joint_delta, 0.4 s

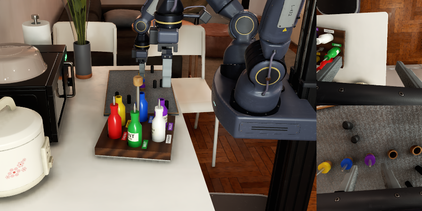R joints 5 42 -16 101 -15 34 -5, 459 -319 826, 0 0 -100, -1 100 0, 46. L joints 0 -2 -16 99 -20 78 -12, 349 382 1110, 0 0 -100, 0 100 0, 110. Torso joints 529. Base. Camera 348 1308 1474, 2 -90 -44, -100 -3 2

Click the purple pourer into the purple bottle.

R511542500496500461503500 B500500500
